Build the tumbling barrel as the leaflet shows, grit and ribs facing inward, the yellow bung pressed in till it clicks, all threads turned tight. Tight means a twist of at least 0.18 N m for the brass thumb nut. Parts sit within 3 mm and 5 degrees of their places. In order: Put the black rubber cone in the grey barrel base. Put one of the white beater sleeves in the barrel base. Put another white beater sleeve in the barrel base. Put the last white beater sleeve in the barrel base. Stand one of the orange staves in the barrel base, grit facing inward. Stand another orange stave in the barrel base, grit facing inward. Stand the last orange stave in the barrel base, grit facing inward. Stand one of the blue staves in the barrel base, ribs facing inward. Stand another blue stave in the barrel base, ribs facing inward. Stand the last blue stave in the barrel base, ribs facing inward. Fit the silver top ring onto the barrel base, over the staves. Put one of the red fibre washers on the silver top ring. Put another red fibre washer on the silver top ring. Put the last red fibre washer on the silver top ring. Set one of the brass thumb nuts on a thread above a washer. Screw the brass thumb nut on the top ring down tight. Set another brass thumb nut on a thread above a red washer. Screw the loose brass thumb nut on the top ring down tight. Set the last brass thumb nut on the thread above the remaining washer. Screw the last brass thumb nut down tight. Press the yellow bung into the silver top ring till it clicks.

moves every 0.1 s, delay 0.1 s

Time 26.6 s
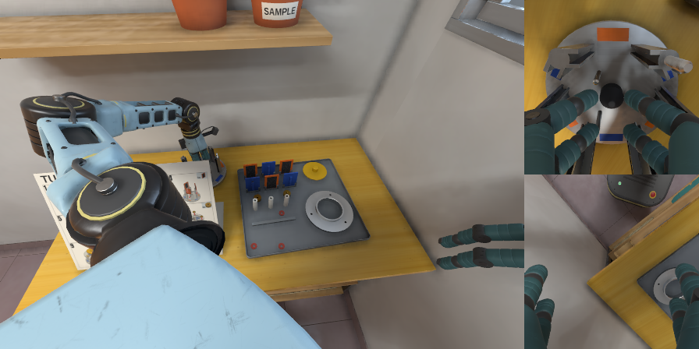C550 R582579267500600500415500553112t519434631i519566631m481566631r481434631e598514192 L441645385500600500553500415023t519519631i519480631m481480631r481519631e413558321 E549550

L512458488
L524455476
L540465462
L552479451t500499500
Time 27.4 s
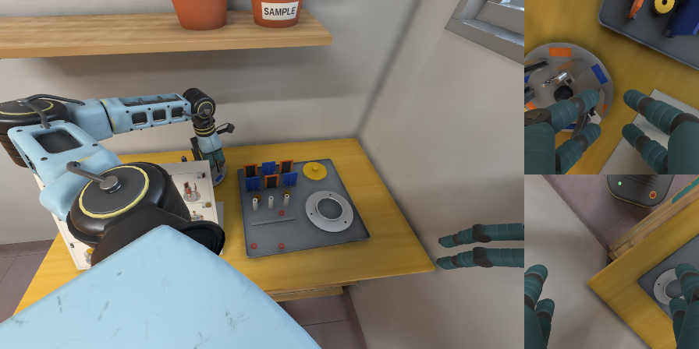C550 R582578267500600500415500553112t519434631i519566631m481566631r481434631e598514193 L462631366499600501553501415021t519518631i519481631m481482631r481518631e409556316 E549550

L564512439
L560515441
L551517450
L539516461
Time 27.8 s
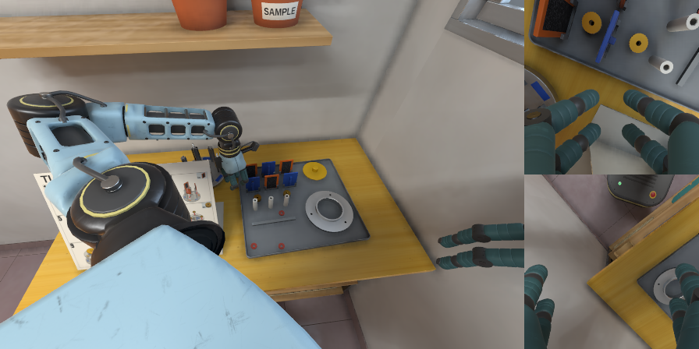C550 R582579267500600500415500553112t519434631i519566631m481566631r481434631e598514193 L481635349499600501553501415021t519518631i519481631m481482631r481518631e415556324 E549550

L524512475
L512507485
hold
hold
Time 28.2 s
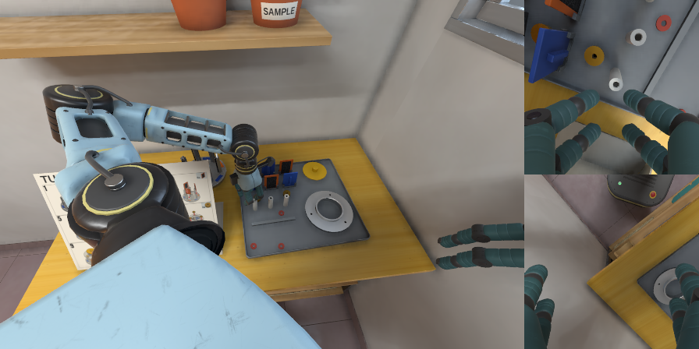C550 R582579267500600500415500553112t519434631i519566631m481566631r481434631e598514193 L489639341500600500553500415021t519518631i519481631m481482631r481518631e419556327 E549550

hold
hold
L500507500
L500514500
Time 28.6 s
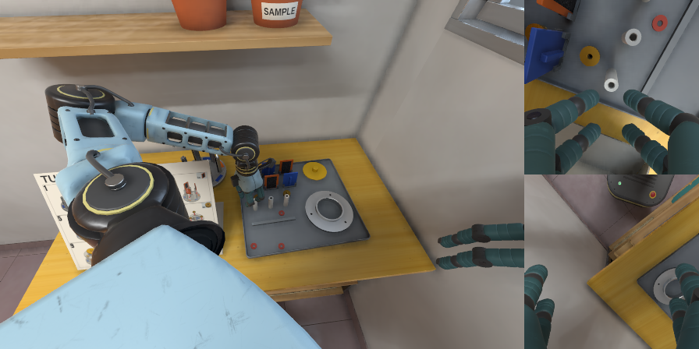C550 R582579267500600500415500553112t519434631i519566631m481566631r481434631e598514193 L489640341500600500553500415021t519518631i519481631m481482631r481518631e419556328 E549550

L500519499
L500520499
L500518498
L500516499
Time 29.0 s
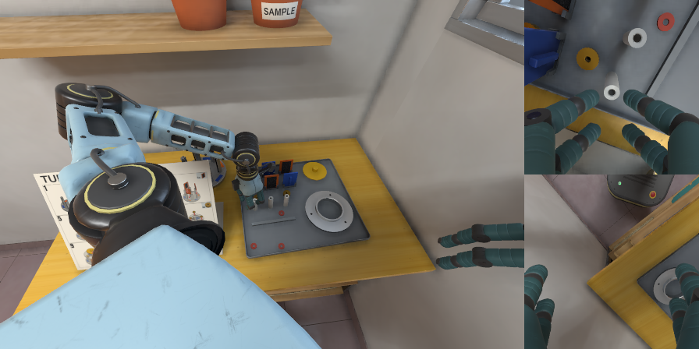C550 R582579267500600500415500553112t519434631i519566631m481566631r481434631e598514193 L489646341500600500553500415021t519518631i519481631m481482631r481518631e421557329 E549550

L500511498
hold
hold
hold
